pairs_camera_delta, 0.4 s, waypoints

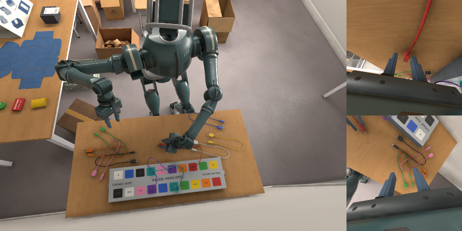R -294 34 829, -3 72 69, -55 56 -62, 42. L -62 174 1033, -63 17 76, -22 89 -39, 32. Base. Camera 1045, 4 -41 -91

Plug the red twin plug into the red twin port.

R: position x=+0 y=+0 z=+0 | L: position x=+0 y=+0 z=+0 rotation rx=+0.0 ry=+0.0 rz=-0.1 grip=-32 | base forward=+0 left=+0 turn_left=+0.0
